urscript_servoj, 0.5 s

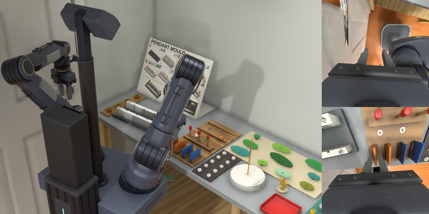R joints -15 26 8 119 -31 47 58, 365 -107 62, 0 0 -100, -21 -98 0, 20. L joints 15 -32 -4 125 -21 81 -21, 184 341 214, 0 0 -100, -9 -100 0, 41. Torso joints 475. Camera -1077 -991 1236, 71 47 -52, 55 -84 0
servoj([-0.2557, 0.4577, 0.1363, 2.0824, -0.5384, 0.8172, 1.0117]) # right
rq_move(208) # right
servoj([0.2671, -0.5589, -0.0638, 2.1794, -0.3668, 1.4156, -0.3751]) # left
rq_move(161) # left
set_torso([0.475])

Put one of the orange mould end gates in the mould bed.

servoj([-0.2575, 0.5020, 0.1132, 2.1007, -0.5721, 0.7547, 1.0375]) # right
